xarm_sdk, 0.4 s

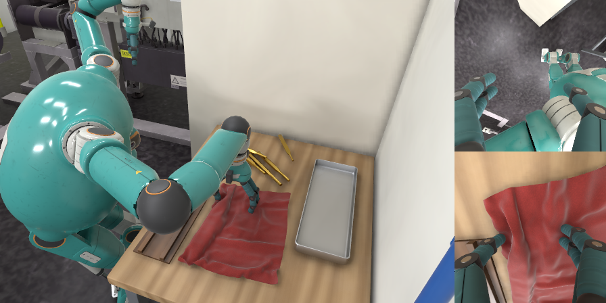R 411 -299 898, 0 0 -100, 80 -60 0, 87, tips 0 -49 146, 12 56 149, -12 55 148. L 196 328 1101, -10 -1 -100, -1 -100 1, 106, tips 0 62 145, 12 -61 146, -12 -61 146. Base. Camera 209 -950 1583, 21 77 -60, 97 -26 1
right.set_servo_cartesian([410.6, -298.9, 898.1, 179.8, 0.0, 53.0])
right.set_gripper_position(589)
right.move_thumb(0.0, -48.8, 146.1)
right.move_index(11.5, 56.3, 148.5)
right.move_middle(-11.5, 55.2, 148.5)
left.set_servo_cartesian([196.3, 328.1, 1101.2, 179.4, 5.7, -0.5])
left.set_gripper_position(718)
left.move_thumb(0.0, 62.2, 145.3)
left.move_index(11.5, -61.5, 146.1)
left.move_middle(-11.5, -61.3, 146.3)
base.move(0.0, 0.0, 0.0)

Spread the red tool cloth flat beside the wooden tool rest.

right.set_servo_cartesian([408.4, -298.1, 894.6, 179.7, 0.2, 53.0])
right.set_gripper_position(516)
right.move_thumb(0.0, -43.9, 146.1)
right.move_index(11.5, 52.7, 148.3)
right.move_middle(-11.5, 51.4, 148.2)
left.set_servo_cartesian([197.1, 327.5, 1101.0, 179.4, 5.7, -0.5])
left.set_gripper_position(721)
left.move_thumb(0.0, 62.9, 145.1)
left.move_index(11.5, -60.9, 146.5)
left.move_middle(-11.5, -61.3, 146.2)
base.move(0.1, 0.0, 0.0)
